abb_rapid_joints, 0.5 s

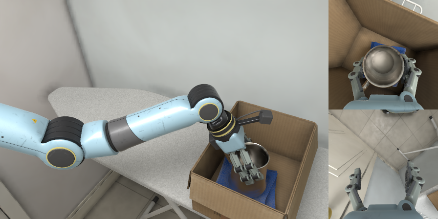R joints 30 0 86 0 -115 0, 516 -241 925, 0 0 -100, 0 100 0, 104. L joints 50 -7 55 5 -73 162, 728 131 985, 50 -20 -84, -37 -93 0, 84. Torso joints 530. Camera 463 -265 1568, 11 75 -65, 97 -21 -9
T_ROB_R: MoveAbsJ [29.7,0.0,86.4,0.0,-115.3,0.0], vmax, fine, tool0;
T_ROB_R: g_MoveTo 104.0;
T_ROB_L: MoveAbsJ [49.6,-6.7,55.3,5.4,-73.3,161.9], vmax, fine, tool0;
T_ROB_L: g_MoveTo 83.6;
Set_torso [529.8];

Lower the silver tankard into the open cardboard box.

T_ROB_R: MoveAbsJ [29.7,0.0,86.3,-0.1,-115.2,0.0], vmax, fine, tool0;
T_ROB_L: MoveAbsJ [49.3,-6.6,53.6,5.6,-71.4,161.6], vmax, fine, tool0;
T_ROB_L: g_MoveTo 60.6;
